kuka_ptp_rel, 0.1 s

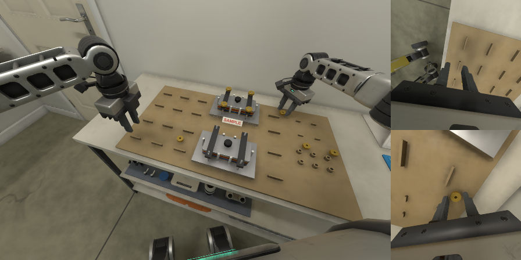R joints 71 50 -78 46 83 -80 -106, 527 -481 36, 0 0 -100, 98 19 0, 34. L joints 82 35 -82 97 84 -94 -56, 456 130 133, 0 0 -100, 88 -47 0, 28. Torso joints 365. Base. Head -10 50. Camera 116 -13 474, 63 -11 -77, -17 -99 0

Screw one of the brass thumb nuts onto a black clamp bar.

R: PTP_REL {A1 -0.24, A2 -0.18, A3 0.03, A4 -0.29, A5 -0.01, A6 0.26, A7 -0.12}
